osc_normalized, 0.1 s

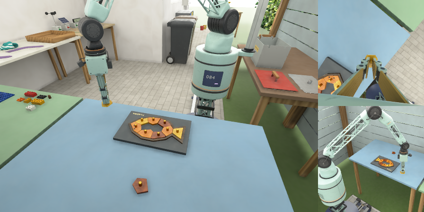R 612 -554 87, 1 -2 -100, -88 -48 0, 11. Base. Camera 1227 -91 546, -79 -22 -58, -26 97 -1

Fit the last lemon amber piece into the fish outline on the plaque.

[0.040, 0.165, -0.003, 0.008, 0.001, 0.171, 0.92, 0.000, 0.000, 0.000]
